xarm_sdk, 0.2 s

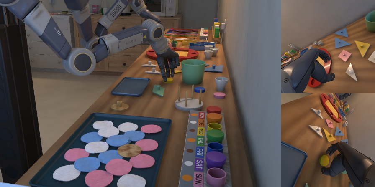R 496 201 25, 20 -4 -98, 18 98 0, 51, tips 15 14 125, 24 79 125, 6 80 125, -10 40 66, -22 39 60. L 381 480 143, 0 0 -100, -94 -35 0, 49, tips 15 -15 124, 24 -79 125, 6 -79 125, -10 -40 66, -21 -39 60. Base. Camera 650 -976 384, -21 91 -35, 98 22 -1
right.set_servo_cartesian([496.2, 200.9, 24.8, -179.7, 11.6, 169.7])
right.set_gripper_position(448)
right.move_thumb(14.7, 14.1, 124.6)
right.move_index(24.0, 79.5, 125.5)
right.move_middle(6.2, 80.0, 125.2)
right.move_ring(-10.0, 40.4, 65.9)
right.move_little(-21.7, 39.5, 59.6)
left.set_servo_cartesian([380.5, 480.3, 142.5, 179.9, -0.2, -69.7])
left.set_gripper_position(430)
left.move_thumb(14.8, -15.1, 124.4)
left.move_index(24.1, -78.5, 125.1)
left.move_middle(5.9, -78.8, 125.2)
left.move_ring(-9.8, -40.1, 66.0)
left.move_little(-21.0, -39.4, 59.8)
base.move(0.0, 0.0, 0.0)

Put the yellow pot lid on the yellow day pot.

right.set_servo_cartesian([496.2, 201.6, 15.9, -179.8, 11.7, 169.7])
right.set_gripper_position(366)
right.move_thumb(14.7, 19.1, 124.6)
right.move_index(24.0, 74.5, 125.5)
right.move_middle(6.2, 75.0, 125.2)
right.move_little(-21.8, 39.6, 59.1)
left.move_thumb(14.9, -15.0, 124.4)
left.move_index(24.2, -79.0, 125.5)
left.move_middle(6.4, -79.0, 125.6)
left.move_ring(-9.9, -40.2, 65.3)
left.move_little(-21.6, -39.4, 59.3)
base.move(0.2, -0.1, 0.0)
